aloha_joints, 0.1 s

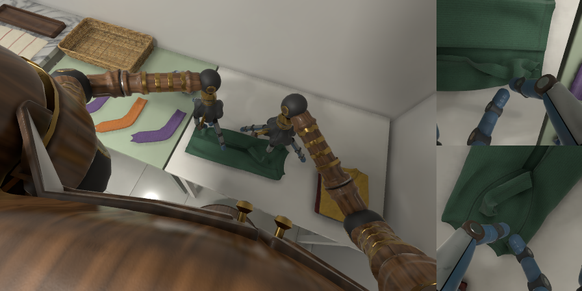R joints 44 29 -86 106 34 -108 60, 525 -56 77, -7 1 -100, 99 -15 -7, 6, tips 0 -13 179, 145 0 158, 0 13 178, -146 0 157. L joints 62 62 -113 112 56 -86 19, 520 249 79, -5 4 -100, -77 63 7, 6, tips 0 13 179, 146 0 157, 0 -13 179, -146 0 158. Torso joints 495. Base. Camera 91 24 916, 38 15 -91, 37 -93 0
[1.087, 1.074, -1.981, 1.963, 0.972, -1.493, 0.339, 0.03, 0.000, 0.013, 0.179, 0.146, 0.000, 0.157, 0.000, -0.013, 0.179, -0.146, 0.000, 0.158, 0.762, 0.503, -1.499, 1.847, 0.587, -1.877, 1.047, 0.03, 0.000, -0.013, 0.179, 0.145, 0.000, 0.158, 0.000, 0.013, 0.178, -0.146, 0.000, 0.157, 0.495, 0.000, 0.000, 0.000]

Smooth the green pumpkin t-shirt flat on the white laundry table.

[1.085, 1.066, -1.974, 1.955, 0.972, -1.496, 0.358, 0.04, 0.000, 0.013, 0.179, 0.146, 0.000, 0.157, 0.000, -0.013, 0.179, -0.146, 0.000, 0.157, 0.748, 0.498, -1.474, 1.835, 0.582, -1.877, 1.088, 0.04, 0.000, -0.013, 0.179, 0.147, 0.000, 0.157, 0.000, 0.014, 0.179, -0.146, 0.000, 0.157, 0.495, 0.000, 0.000, 0.000]
